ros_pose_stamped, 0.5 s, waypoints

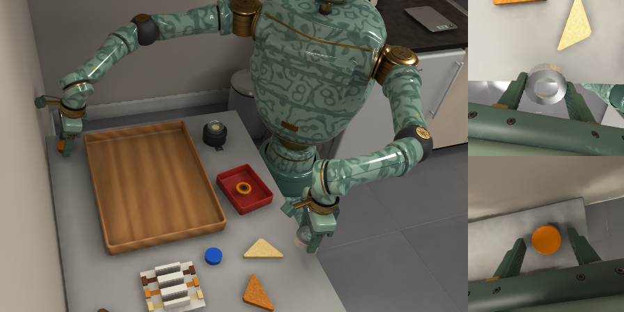R 602 -545 881, 18 -19 -96, -69 -72 1, 66. L 624 207 978, 1 0 -100, -83 -56 0, 58. Base. Camera 1362 246 1891, -68 -24 -70, -43 89 12
right_pose: {position: {x: 0.6019, y: -0.5447, z: 0.8808}, orientation: {x: 0.920, y: -0.368, z: 0.121, w: 0.055}}
right_gripper: {position: 0.0660}
left_pose: {position: {x: 0.6242, y: 0.2072, z: 0.9776}, orientation: {x: 0.884, y: -0.467, z: 0.004, w: 0.000}}
left_gripper: {position: 0.0575}
base: {forward: 0.0000, left: 0.0000, turn_left: 0.000}

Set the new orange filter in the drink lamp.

right_pose: {position: {x: 0.6017, y: -0.5447, z: 0.8805}, orientation: {x: 0.920, y: -0.368, z: 0.121, w: 0.055}}
right_gripper: {position: 0.0400}
left_pose: {position: {x: 0.6242, y: 0.2073, z: 0.9777}, orientation: {x: 0.884, y: -0.467, z: 0.004, w: 0.000}}
left_gripper: {position: 0.0349}
